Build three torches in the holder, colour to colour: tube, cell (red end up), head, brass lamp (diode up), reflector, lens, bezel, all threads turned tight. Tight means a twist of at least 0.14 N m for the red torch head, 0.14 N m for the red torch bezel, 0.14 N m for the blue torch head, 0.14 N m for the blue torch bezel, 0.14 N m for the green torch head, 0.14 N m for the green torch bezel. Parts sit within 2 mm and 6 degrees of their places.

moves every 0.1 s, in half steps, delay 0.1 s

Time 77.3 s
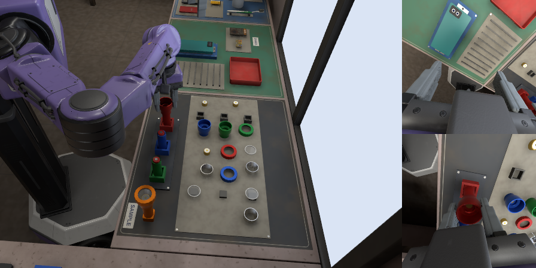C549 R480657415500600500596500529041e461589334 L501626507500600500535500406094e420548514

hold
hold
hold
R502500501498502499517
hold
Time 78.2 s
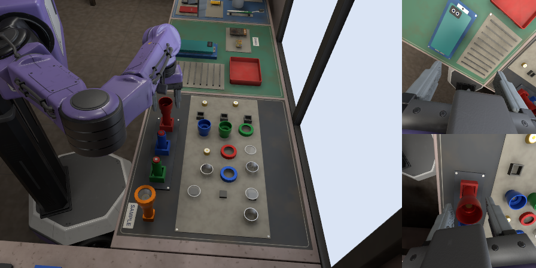C549 R480657415500600499597500523058e461589335 L501626507500600500535500406094e420548514

R503458499500494500500
R517446498500464500500
R537448495500428500500
R561464492500396500500
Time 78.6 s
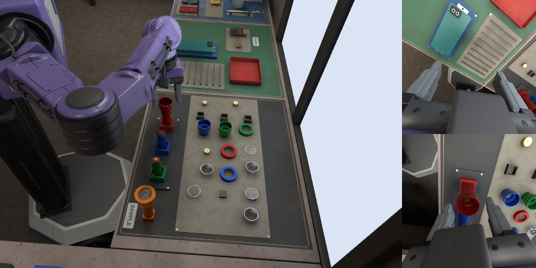C549 R482650415501600500594499533058e460588334 L501625507500600500535500406094e420548514

R575484491499380502500
R585502489499372502500
R586514487500368500500e516496520
R584526488500366500500e517502518
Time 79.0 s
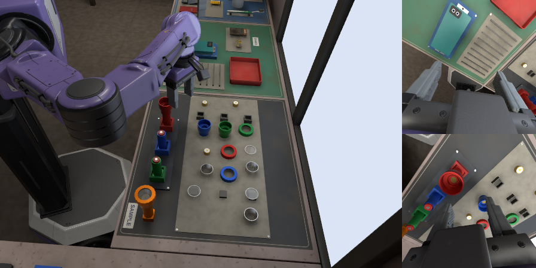C549 R494648413500600500554501584058e461585336 L501626507500600500535500406094e420548514

R579536488500368500500
R567552490500368500500
R555564491501370498500
R537570495501380498500
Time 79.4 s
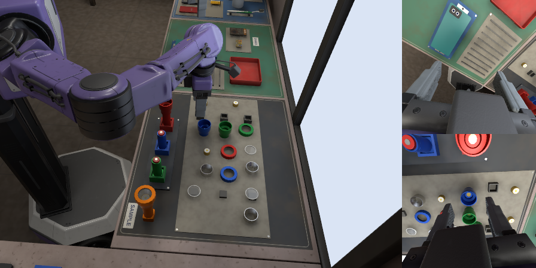C549 R506654412499600499482500598058e465585340 L501625507500600500535500406094e420549514

R522564496501396498500
R510544499501430498500
hold
hold
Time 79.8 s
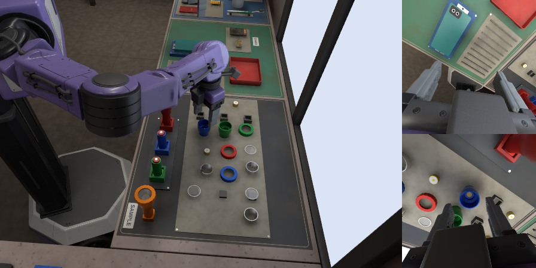C549 R510664411500600500433500575058e467586342 L501626507500600500535500406094e420549514

hold
hold
R497514501
R497528501499500502500
R497542501
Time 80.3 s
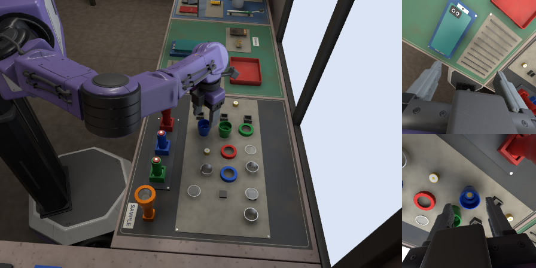C549 R510664411501600500431500573058e467587342 L501625507500600500535500406094e420549514

R499548502
R500544500
R500538500
hold
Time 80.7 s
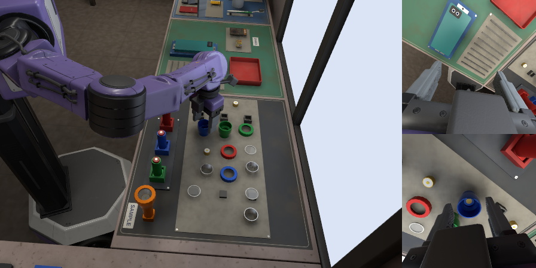C549 R510672411500600499431500573058e469589344 L501626507500600500535500406094e420549514

hold
R500502500
hold
hold
R499500502500500500479
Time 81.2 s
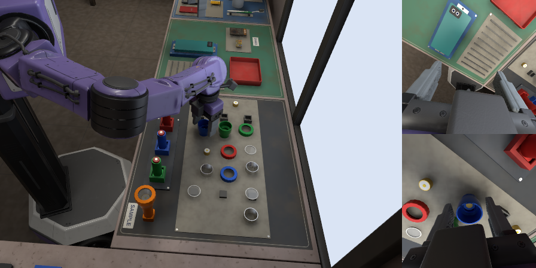C549 R510675411500600500431500573058e469590344 L501625507500600500535500406094e420549514

hold
hold
R500500500500500500493
R500488500500494500500
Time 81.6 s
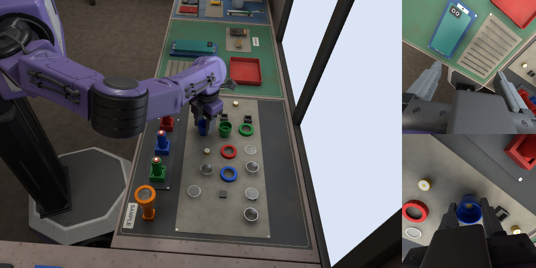C549 R510675411500600500431500573041e469590345 L501626507500600500535500406094e420549514

R500470500500482500500
R498444499500456500504
R495424497500422500500
R489412494500394500500
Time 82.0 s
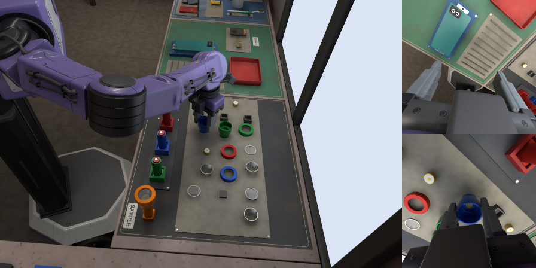C549 R510669411500600500422500562041e468588344 L501626507500600500535500406094e420549514

R482408490500378500500
R471414482500374500500
R460420474500372500500
R446434466499372502500
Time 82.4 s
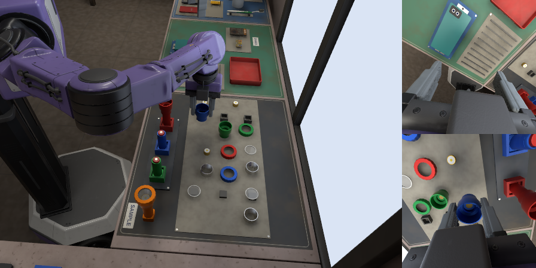C549 R507655409501600500400501500041e464582340 L501626507500600500535500406094e420549514

R435450460499370502500
R426468456499370502500
R422484451499370502500
R418494449497370501500
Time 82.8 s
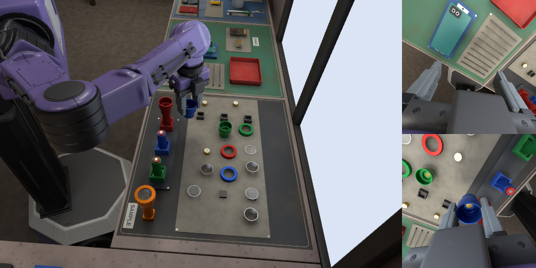C549 R496647403501600500426501433041e456582331 L501626507500600500535500406094e420549514

R417500448497370501500
R423504454499378502500
R433510459499394502500
R452512472499422502500
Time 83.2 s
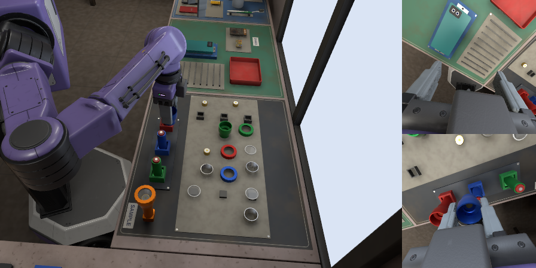C549 R483646394501600501489501401041e444593322 L501625507500600500535500406094e420549514

R473510483497454501500
hold
hold
hold
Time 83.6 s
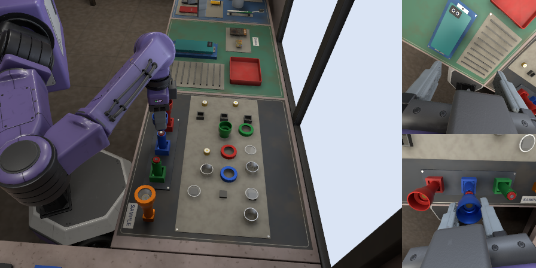C549 R479648392500600500516500401041e438601319 L501625507500600500535500406094e420549514

hold
R498508499
R498518499
R500526500
R500530500
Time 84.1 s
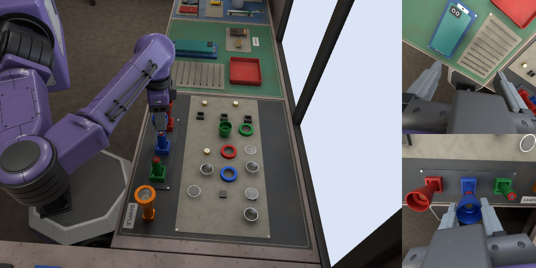C549 R479649391500600499516499401041e438602319 L501625507500600500535500406094e420549514

R500530500
R500526500
R500516500
R500508500
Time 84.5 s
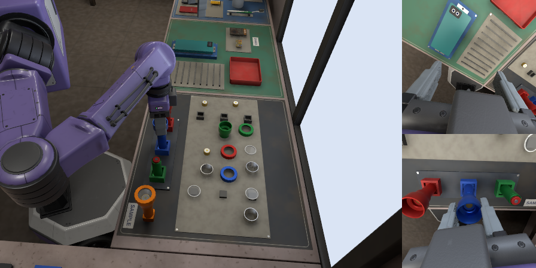C549 R479654391500600499516499401041e437602319 L501625507500600500535500406094e420549514

hold
hold
hold
hold
R499500502500542500500
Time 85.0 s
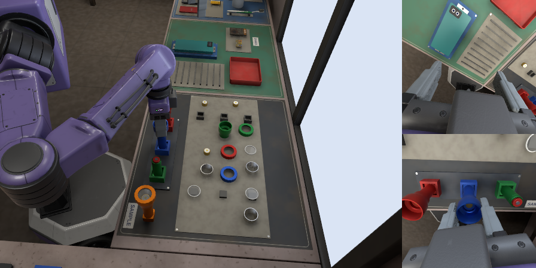C549 R479655391500600500516500401041e437603319 L501625507500600500535500406094e420549514

R499500502500586500500
R500502500500620500500
R500500500501632498500
R500502500501636498500
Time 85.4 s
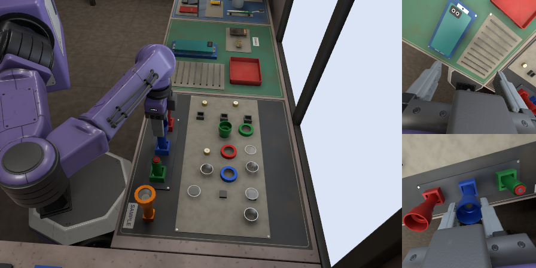C549 R479655392500600499479499402041e437603319 L501626507500600500535500406094e420549514

R498500499500638500500
R500500500502638501500
R500500500500636500500
R500500500500636500500
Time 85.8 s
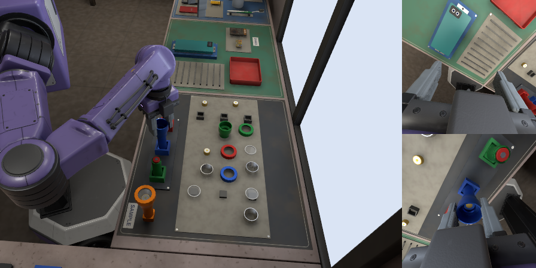C549 R479655392500600500417500445041e437604319 L501626507500600500535500406094e420549514

R498500499500636500500e500496500
R498500499500638500500
R498500499500638500500
R500500500500638500500
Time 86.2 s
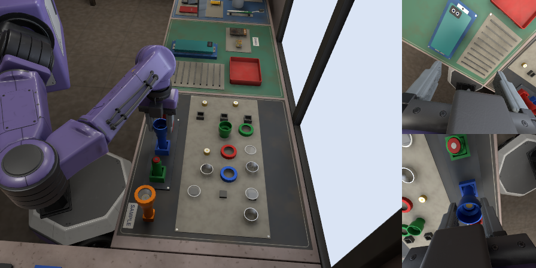C549 R479655392500600500402500519041e437604319 L501626507500600500535500406094e420549514

R500500500500638500500
R500500500500636500500
R500500500500636500500
R500500500500636500500
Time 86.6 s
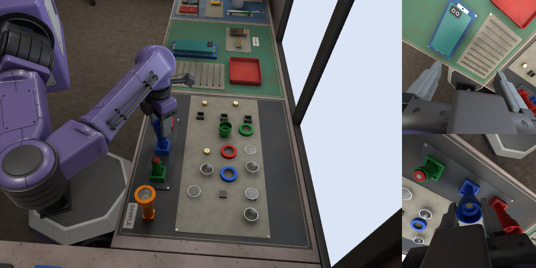C549 R479655392500600500444500583041e437604319 L501625507500600500535500406094e420549514

R500500500500638500500
R500500500500638500500
R500500500500638500500e501514503
R498500499500638500500
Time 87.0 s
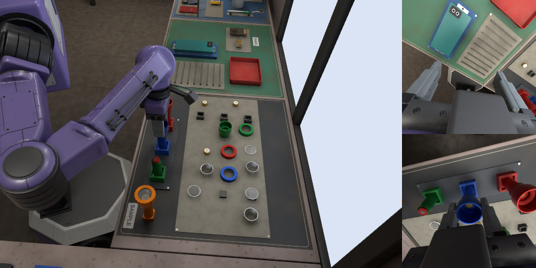C549 R479655392500600500518500598041e437605319 L501625507500600500535500406094e420549514

R498500499500638500500e501504503
R498500499500636500500
R500500500499636502500
R500500500499636502500e504494500
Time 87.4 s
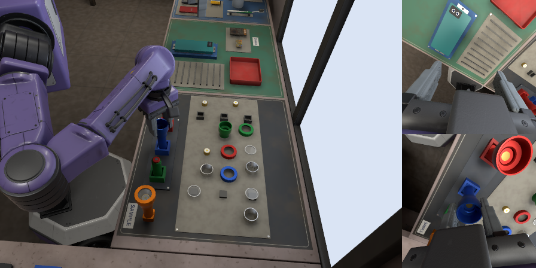C549 R479655392501600500582499557041e436607319 L501625507500600500535500406094e420549514

R500500500499638502500
R498500499500638500500
R498500499500638500500
R498500499500638500500
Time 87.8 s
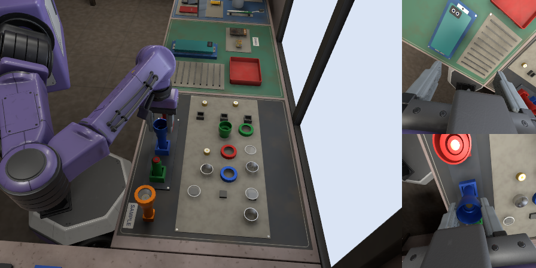C549 R479656392500600500599500483041e437607319 L501626507500600500535500406094e420549514

R498500499500630500500
R500500500500594500500
hold
hold
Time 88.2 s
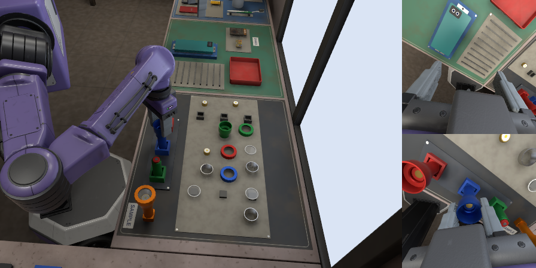C549 R479656392501600500563499422041e436610319 L501626507500600500535500406094e420549514

R500500500500506500500
hold
hold
hold
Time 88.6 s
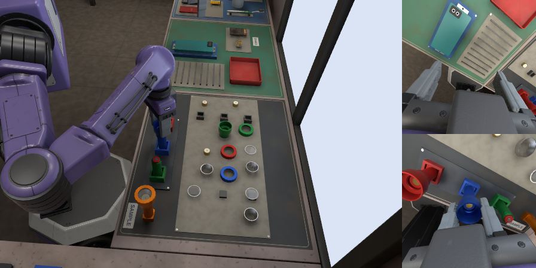C549 R479656392501600500556500417041e437610319 L501625507500600500535500406094e420549514

R498500499500456500510
R498500499500412500508
R500500500500376500500
R500500500500364500500
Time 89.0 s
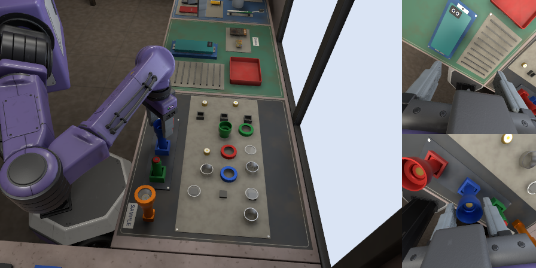C549 R479656391500600500577500436049e436609319 L501625507500600500535500406094e420549514

R500500500500360500500
R500500500500360500500
R500500500500360500500
R500500500498360499500
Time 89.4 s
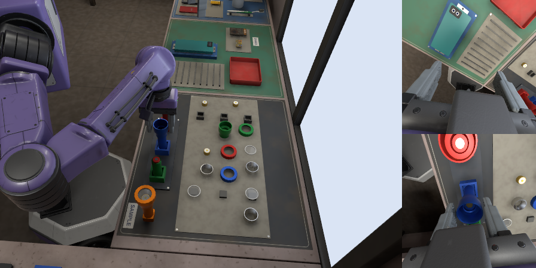C549 R479656391500600500600500509049e436607319 L501626507500600500535500406094e420549514

R500500500498358499500
R499500502500358500500
R499500502500360500500
R500498500500360500500
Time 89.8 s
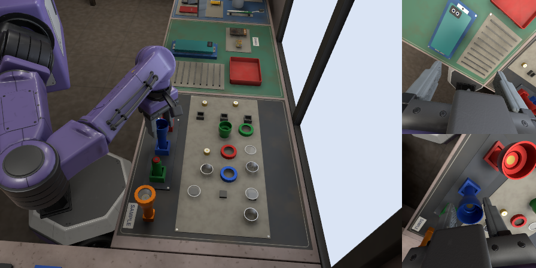C549 R479656392500600500562500578049e437604319 L501626507500600500535500406094e420549514

R500500500500360500500
R500498500500360500500
R500500500500360500500
R500500500500360500500
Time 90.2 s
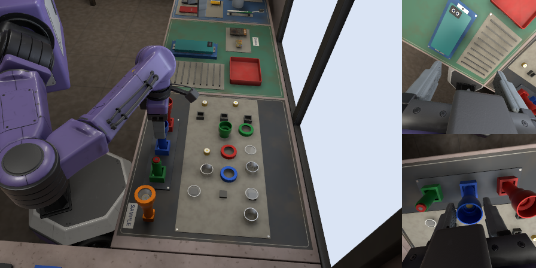C549 R479656392500600500488500599049e437603319 L501625507500600500535500406094e420549514

R500500500500358500500
R500500500500358500500
R500500500500360500500
R500500500500360500500
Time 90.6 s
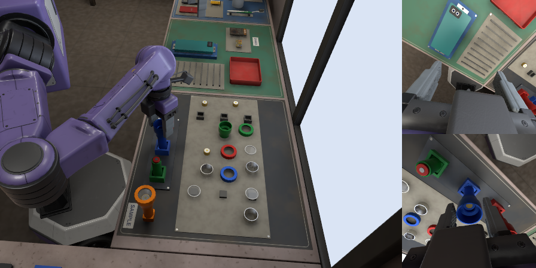C549 R479656391500600500420500560049e437603319 L501625507500600500535500406094e420549514

R500498500500360500500
R498500499500360500500
R500500500500360500500
R500500500500360500500
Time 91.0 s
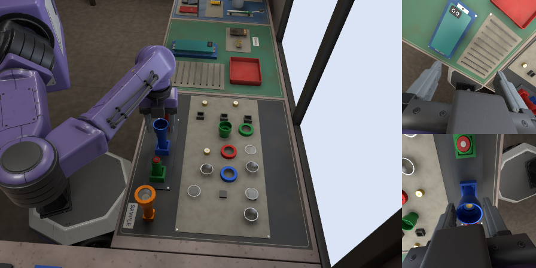C549 R479656391500600500401500485049e437602319 L501625507500600500535500406094e420549514

R499500502500358500500
R500500500500358500500
R500500500500360500500
R500500500500360500500
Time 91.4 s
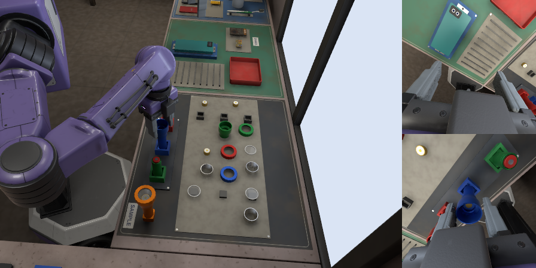C549 R479656392500600500442500418049e437602319 L501626507500600500535500406094e420549514

R500498500500360500500
R500500500498366499500
R500500500498404499500
R500500500500446500500
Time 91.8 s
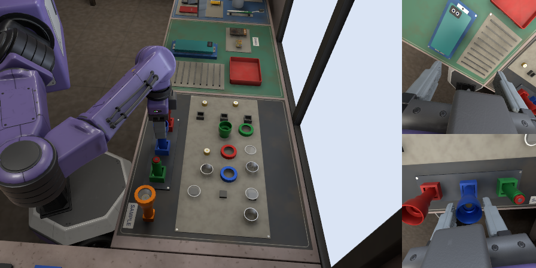C549 R479656391500600500516500401049e437602318 L501625507500600500535500406094e420549514

hold
hold
hold
hold
R499500502500544500488
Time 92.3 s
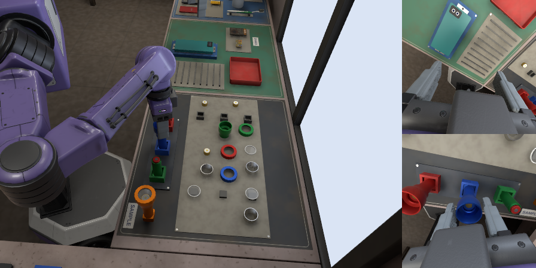C549 R479656391500600500531500405049e437601318 L501625507500600500535500406094e420549514

R499500502500588500500
R500500500500622500500
R500500500500634500493
R500500500500638500500
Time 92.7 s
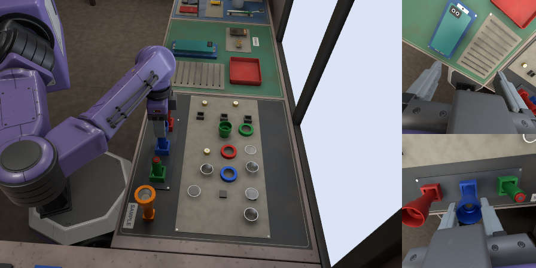C549 R479656392500600500494500400041e437601319 L501625507500600500535500406094e420549514

R500500500500638500504
R500500500500638500500
R498500499500638500500
R498500499500640500500
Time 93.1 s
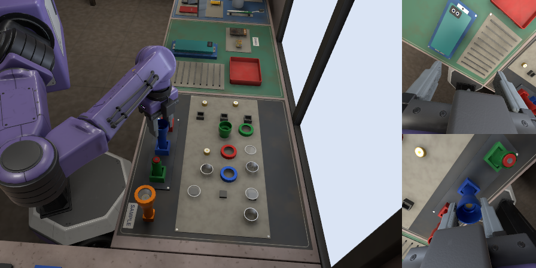C549 R479656392500600500425500433041e437602319 L501626507500600500535500406094e420549514

R498500499500640500500
R500500500500638500500
R500500500500638500500
R500500500500638500500
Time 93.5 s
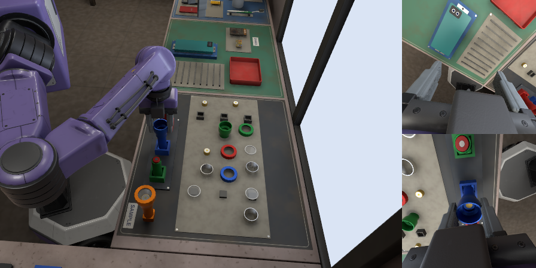C549 R479656392500600500400500506041e437602319 L501626507500600500535500406094e420549514

R498500499500638500500
R498500499500638500500
R498500499500638500500
R500500500499640502500
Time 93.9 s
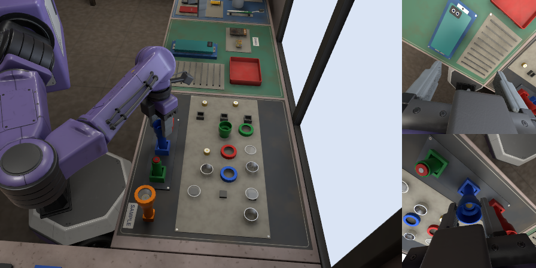C549 R479656392501600501434500575041e437603318 L501626507500600500535500406094e420549514

R500500500499640502500
R500500500499638502500
R498500499500638500500
R498500499500638500500
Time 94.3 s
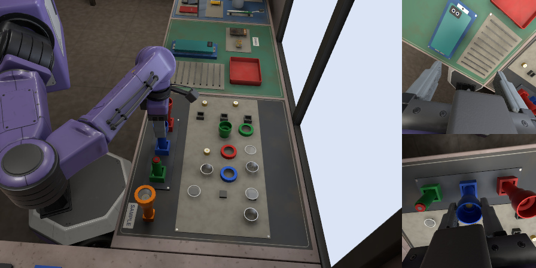C549 R479656392500600500507500600041e437603319 L501626507500600500535500406094e420549514

R498500499500638500500
R498500499499638502500
R500500500499638502500
R500500500499640502500
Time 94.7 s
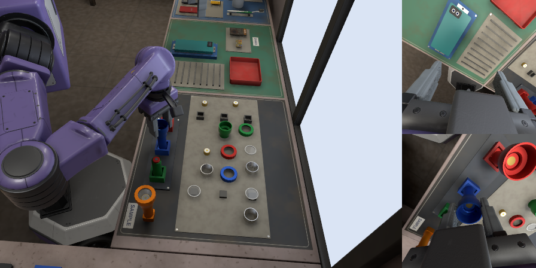C549 R479656391501600500575499566041e437605319 L501625507500600500535500406094e420549514

R498500499500640500500
R498500499500638500500e497516501
R498500499500638500500
R500500500500638500500
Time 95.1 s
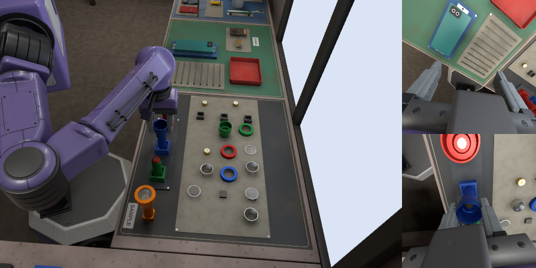C549 R479656391501600500600499493041e437606319 L501626507500600500535500406094e420549514

R500500500500632500500
R500500500500594500500
R500500500500552500500
hold
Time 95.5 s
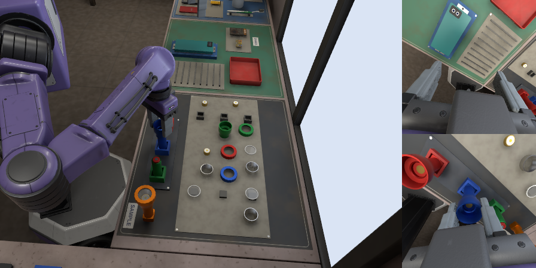C549 R479656392501600500570499428041e437608319 L501626507500600500535500406094e420549514

hold
R500500500500502500500
hold
hold
R500500500500456500510
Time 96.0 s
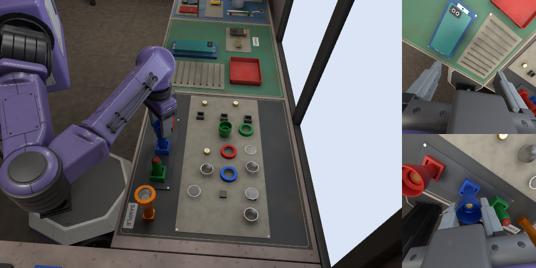C549 R479656392500600500563500423041e437608319 L501626507500600500535500406094e420549514

R500500500500412500508
R498500499500378500500
R497498501500366500500
R499498502500362500500
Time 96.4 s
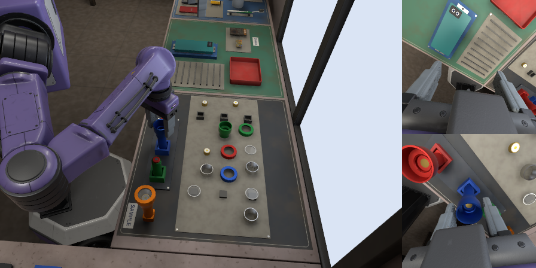C549 R479656391500600500587500451049e437607319 L501625507500600500535500406094e420549514

R500498500500362500500
R500500500500362500500
R500500500500362500500
R500500500500362500500
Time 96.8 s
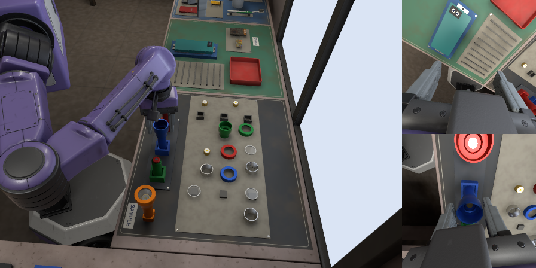C549 R479656391500600500596500527049e437605319 L501626507500600500535500406094e420549514

R500500500500362500500
R500500500500362500500
R500500500500360500500
R500500500500360500500
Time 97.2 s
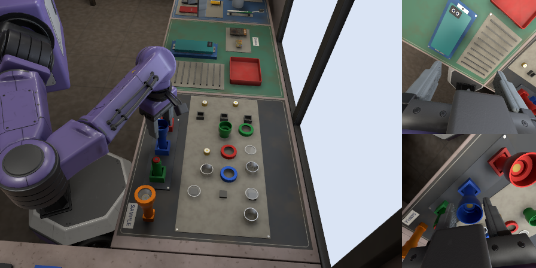C549 R479656392500600500549500587049e437604319 L501625507500600500535500406094e420549514

R500500500500362500500
R500500500501362498500
R500500500501362498500
R500498500500362500500
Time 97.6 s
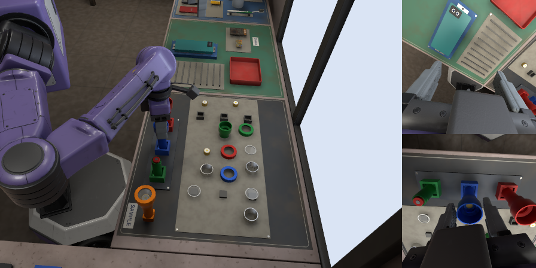C549 R479656391500600500473500596049e437603319 L501625507500600500535500406094e420549514

R500498500500362500500
R500500500500362500500
R499500502500362500500
R497500501500362500500
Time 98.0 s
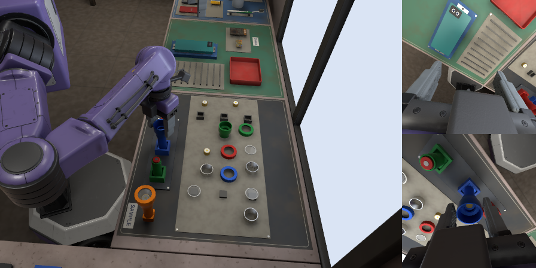C549 R479656391500600500413500549049e437602319 L501626507500600500535500406094e420549514

R498500499500362500500
R500500500500360500500
R500500500500360500500
R500500500500362500500
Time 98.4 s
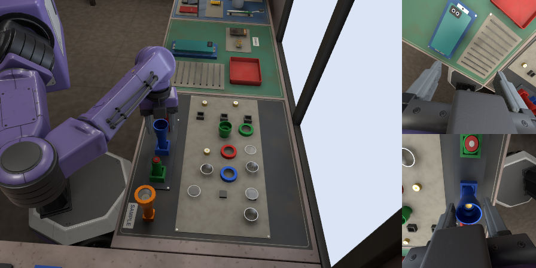C549 R479656391500600500404500472049e437602319 L501625507500600500535500406094e420549514

R500500500500362500500
R500500500500362500500
R500500500500362500500
R500500500500362500500
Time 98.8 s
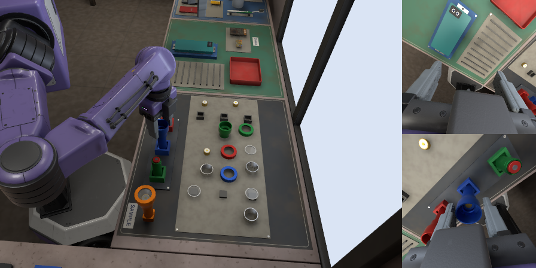C549 R479656392500600500452500412049e437602319 L501625507500600500535500406094e420549514

R500498500498368499500
R500498500498404499500
hold
R500500500
